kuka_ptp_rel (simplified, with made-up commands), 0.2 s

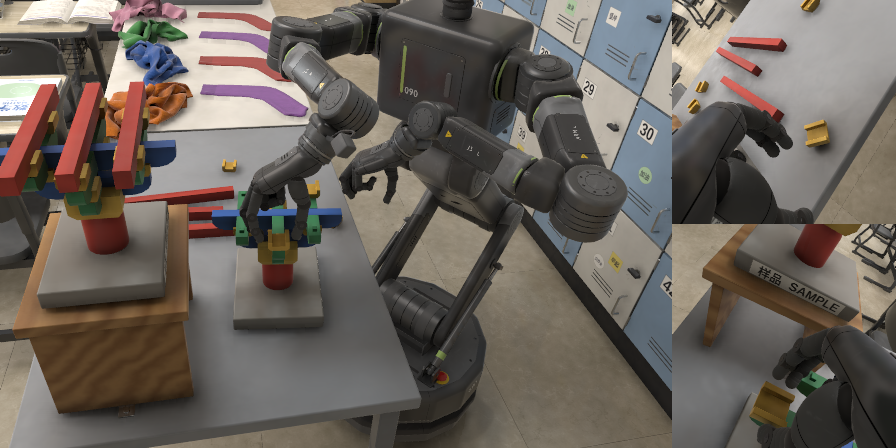R joints 103 -9 -93 55 60 -92 109, 619 76 1015, 16 14 -98, 73 -69 2, 43, tips 15 17 125, 24 75 126, 6 75 126, -10 42 58, -22 41 52. L joints 80 42 -83 139 62 -65 34, 302 27 913, 0 0 -100, -42 91 0, 58, tips 15 -10 124, 24 -83 126, 6 -83 125, -10 -40 66, -21 -39 59. Torso joints 260. Base. Camera 1124 593 1571, -63 -50 -60, -65 76 5

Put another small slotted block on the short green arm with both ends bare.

R: PTP_REL {A1 1.78, A2 3.74, A3 1.56, A4 4.49, A5 0.66, A6 -1.20, A7 -1.59}
R: GRIP(57.7)
R: SET_thumb({thumb_x 0.0, thumb_y -1.5, thumb_z 0.0})
R: SET_index({index_x 0.0, index_y 2.5, index_z 0.0})
R: SET_middle({middle_x 0.0, middle_y 2.5, middle_z 0.0})
R: SET_ring({ring_x 0.1, ring_y -1.0, ring_z 3.6})
R: SET_little({little_x 0.9, little_y -2.1, little_z 3.0})
L: PTP_REL {A1 0.02, A2 -0.11, A3 -0.01, A4 -0.03, A5 -0.02, A6 -0.06, A7 0.06}
L: GRIP(57.9)
